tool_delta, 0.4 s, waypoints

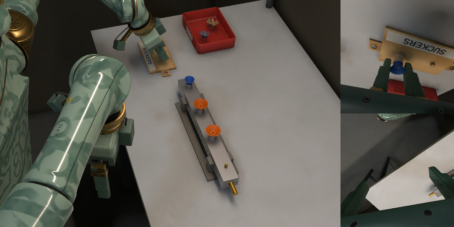R -99 733 525, 0 100 0, 11 0 99, 110. L -13 953 1071, 39 91 16, -37 -1 93, 24. Base. Camera 992, 1 75 66, 100 -1 0

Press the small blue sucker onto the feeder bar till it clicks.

R500500500 L470488437500500500476 B500500500
